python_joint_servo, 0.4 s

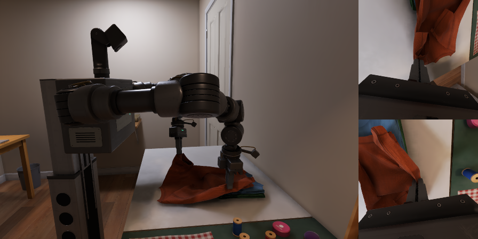R joints 96 19 -110 87 -68 9 -30, 563 -145 83, -2 9 -100, 15 -98 -9, 3. L joints 103 28 -111 139 -54 -11 -8, 366 100 129, 4 -34 -94, -41 -86 29, 2. Torso joints 721. Base. Camera 403 -848 468, -3 98 -18, 100 3 -2
right.servo_j([1.673, 0.333, -1.913, 1.516, -1.189, 0.162, -0.524])
right.gripper.move(0.003)
left.servo_j([1.794, 0.481, -1.929, 2.418, -0.936, -0.199, -0.138])
left.gripper.move(0.002)
torso.move(0.721)
base.move(0.000, 0.000, 0.000)

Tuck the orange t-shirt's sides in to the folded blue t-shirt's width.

right.servo_j([1.671, 0.342, -1.911, 1.523, -1.187, 0.156, -0.516])
right.gripper.move(0.000)
left.servo_j([1.793, 0.481, -1.929, 2.418, -0.936, -0.199, -0.139])
left.gripper.move(0.000)
